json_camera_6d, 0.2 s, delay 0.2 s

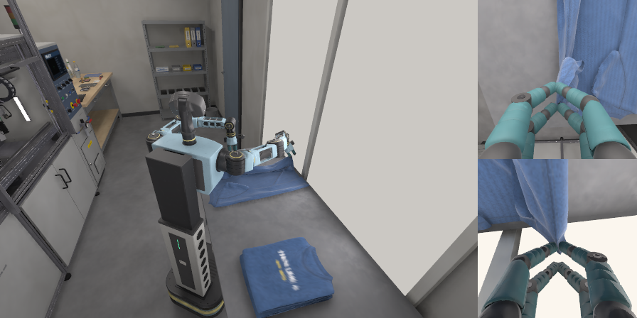R 393 -32 1616, 48 55 68, -27 -65 71, 0, tips 18 -6 131, 19 9 131, -19 6 132, -19 -4 132. L -45 -45 1506, 4 81 59, 19 57 -80, 0, tips 19 2 131, 19 -7 133, -19 -7 132, -19 7 132. Base. Camera 1810, 1 -83 -56
{"right": {"position": [0.393, -0.032, 1.616], "rotation": [-0.834, 0.526, 0.166, -0.267, -0.649, 0.712], "gripper": 0.000, "thumb": [0.018, -0.006, 0.131], "index": [0.019, 0.009, 0.131], "middle": [-0.019, 0.006, 0.132], "ring": [-0.019, -0.004, 0.132]}, "left": {"position": [-0.045, -0.045, 1.506], "rotation": [0.980, -0.148, 0.129, 0.192, 0.571, -0.799], "gripper": 0.000, "thumb": [0.019, 0.002, 0.131], "index": [0.019, -0.007, 0.133], "middle": [-0.019, -0.007, 0.132], "ring": [-0.019, 0.007, 0.132]}, "base": [0.000, 0.000, 0.000]}

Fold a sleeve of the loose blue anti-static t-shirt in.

{"right": {"position": [0.390, -0.032, 1.624], "rotation": [-0.830, 0.531, 0.168, -0.269, -0.647, 0.714], "gripper": 0.000, "thumb": [0.018, 0.022, 0.112], "index": [0.019, -0.032, 0.100], "middle": [-0.019, -0.034, 0.098], "ring": [-0.019, 0.038, 0.096]}, "left": {"position": [-0.049, -0.047, 1.519], "rotation": [0.986, -0.127, 0.110, 0.164, 0.579, -0.799], "gripper": 0.000, "thumb": [0.018, -0.027, 0.111], "index": [0.019, 0.035, 0.097], "middle": [-0.019, 0.035, 0.097], "ring": [-0.019, -0.035, 0.097]}, "base": [0.000, 0.000, 0.000]}
